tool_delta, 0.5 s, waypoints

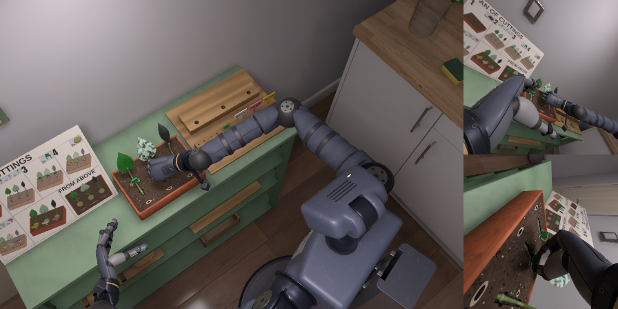R -239 1406 705, -44 69 58, -80 -2 -60, 10, tips 16 29 125, 16 62 126, 6 45 65, -10 42 58, -21 41 52. L -265 1226 404, 61 19 77, 79 -6 -61, 96, tips 15 12 123, 21 -106 124, 4 -106 125, -13 -107 122, -28 -104 102. Base. Camera 1480, 2 88 47, 100 -2 0

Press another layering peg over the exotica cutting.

R489479475500500500511t499492500i499510499m500501502r500499503l501499503 L500500500 B500500500
